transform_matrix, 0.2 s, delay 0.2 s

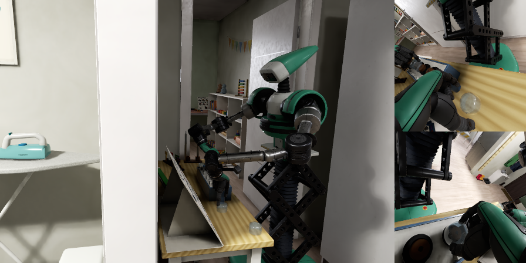R 396 -29 100, -1 2 -100, -66 75 3, 28, tips 14 16 124, 15 74 125, 6 45 63, -10 43 56, -22 42 51. L 439 258 56, 0 0 -100, 63 77 0, 53, tips 15 0 125, 15 -93 125, 6 -44 74, -10 -40 66, -21 -39 59. Base. Camera 826 1310 549, -24 -95 -18, -97 24 3
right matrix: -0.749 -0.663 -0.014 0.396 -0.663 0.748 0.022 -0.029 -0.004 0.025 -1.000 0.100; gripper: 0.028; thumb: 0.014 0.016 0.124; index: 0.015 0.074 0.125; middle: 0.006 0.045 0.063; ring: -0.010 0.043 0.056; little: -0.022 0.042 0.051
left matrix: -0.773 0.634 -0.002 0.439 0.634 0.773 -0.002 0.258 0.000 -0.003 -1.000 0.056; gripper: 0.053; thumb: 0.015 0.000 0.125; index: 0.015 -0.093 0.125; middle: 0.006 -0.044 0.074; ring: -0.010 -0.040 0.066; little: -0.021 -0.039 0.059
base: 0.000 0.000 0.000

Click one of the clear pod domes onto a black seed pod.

right matrix: -0.749 -0.662 0.001 0.396 -0.662 0.749 -0.001 -0.031 0.000 -0.001 -1.000 0.083; gripper: 0.013; thumb: 0.017 0.047 0.117; index: 0.019 0.044 0.117; ring: -0.010 0.044 0.055
